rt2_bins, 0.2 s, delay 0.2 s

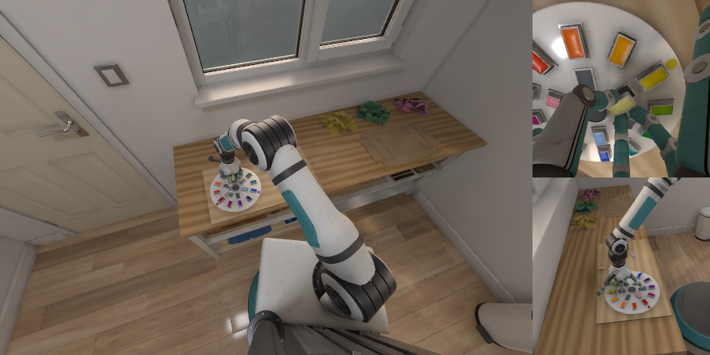R 530 415 51, 0 0 -100, 40 -92 0, 19, tips 0 -17 147, 109 -35 133, 11 15 146, -10 14 147, -106 -34 136. Camera 12 196 886, 54 5 -84, 9 -100 0

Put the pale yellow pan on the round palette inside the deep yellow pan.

0 128 128 124 128 128 128 248 128 128 128 128 128 128 129 127 128 128 128 128 128 128 128
